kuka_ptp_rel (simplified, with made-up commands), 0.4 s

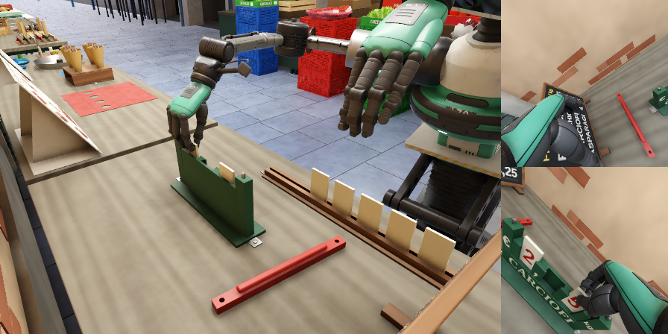R joints 120 67 -102 84 90 -55 10, 642 -386 945, 4 0 -100, 99 15 3, 1, tips 16 40 124, 20 57 126, 4 54 125, -13 51 121, -28 52 110. L joints 123 20 -76 78 -107 94 -124, 599 22 1124, 0 0 -100, -100 0 0, 96, tips 15 12 123, 21 -106 124, 4 -106 125, -13 -107 122, -28 -104 102. Torso joints 167. Camera 1007 235 1292, -57 -65 -50, -74 67 -3

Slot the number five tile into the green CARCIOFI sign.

R: PTP_REL {A1 -1.02, A2 -0.01, A3 -0.11, A4 -0.21, A5 -0.15, A6 1.03, A7 -0.13}
R: GRIP(0.0)
L: PTP_REL {A1 -0.06, A2 -0.20, A3 -0.09, A4 -0.35, A5 -0.04, A6 -0.11, A7 -0.14}
